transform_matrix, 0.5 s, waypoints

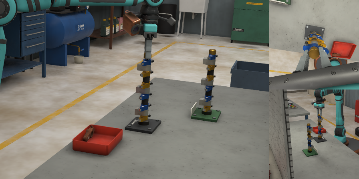R 408 533 293, 0 0 -100, 64 -77 0, 28. Camera 1331 -882 615, -55 79 -26, 81 58 5
matrix: 0.766 0.643 0.001 0.408 0.643 -0.766 0.002 0.533 0.002 -0.001 -1.000 0.293; gripper: 0.028

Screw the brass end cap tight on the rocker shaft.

matrix: 1.000 0.006 0.001 0.409 0.006 -1.000 -0.001 0.534 0.001 0.001 -1.000 0.292; gripper: 0.001
